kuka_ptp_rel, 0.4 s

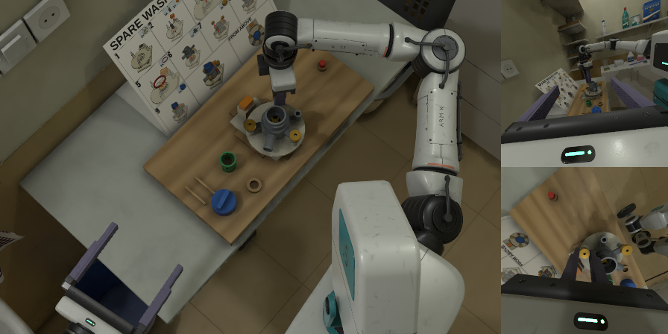R joints 114 62 -106 95 -78 95 169, 465 -364 139, 0 0 -100, -68 73 0, 24. L joints 39 38 -5 109 -60 76 -42, 432 108 329, 7 -100 -7, -99 -6 -9, 128. Torso joints 343. Camera 90 216 1493, 22 -28 -93, -81 -58 -2

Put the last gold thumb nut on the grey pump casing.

R: PTP_REL {A1 -0.06, A2 0.12, A3 0.18, A4 0.23, A5 -0.06, A6 0.07, A7 -1.67}
R: GRIP(38.8)
